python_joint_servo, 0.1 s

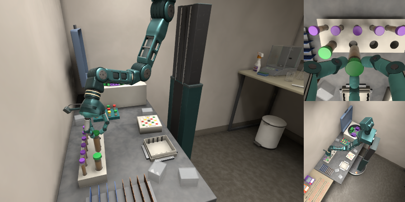R joints -28 24 81 18 -69 152, 507 261 182, 1 0 -100, -58 -81 -1, 28, tips 0 -22 152, 19 11 152, -19 11 152. Torso joints 820. Base. Camera 526 893 610, -37 -83 -42, -92 40 3
arm.servo_j([-0.484, 0.423, 1.413, 0.316, -1.202, 2.658])
arm.gripper.move(0.028)
arm.move_thumb(0.000, -0.022, 0.152)
arm.move_index(0.019, 0.011, 0.152)
arm.move_middle(-0.019, 0.011, 0.152)
torso.move(0.820)
base.move(0.000, 0.000, 0.000)

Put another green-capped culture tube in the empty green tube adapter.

arm.servo_j([-0.448, 0.371, 1.626, 0.281, -1.353, 2.738])
arm.gripper.move(0.013)
arm.move_thumb(0.000, -0.015, 0.149)
arm.move_index(0.010, 0.005, 0.148)
arm.move_middle(-0.009, 0.005, 0.147)
